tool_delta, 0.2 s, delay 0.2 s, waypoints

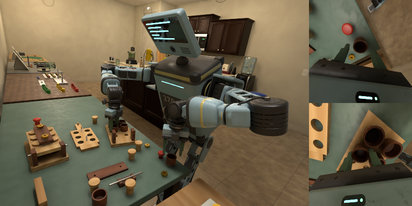R -194 463 884, 0 100 0, 37 0 93, 45. L 125 438 651, 0 100 0, 99 0 -14, 64. Base. Camera 512, 3 31 95, 100 -10 0

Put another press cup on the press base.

R500500501500500500490 L500499500 B499499499
